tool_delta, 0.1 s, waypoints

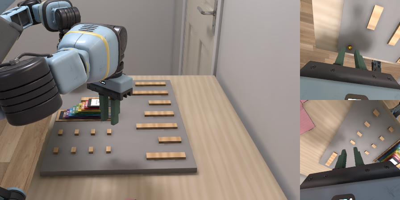R -91 481 878, -1 100 -1, -81 -1 58, 23. L -272 546 1329, 1 100 0, 8 0 -100, 28. Base. Camera 1410, 1 44 90, 100 -3 0

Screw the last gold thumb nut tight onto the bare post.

R500500499500500500499 L500499530499499501500 B500500500
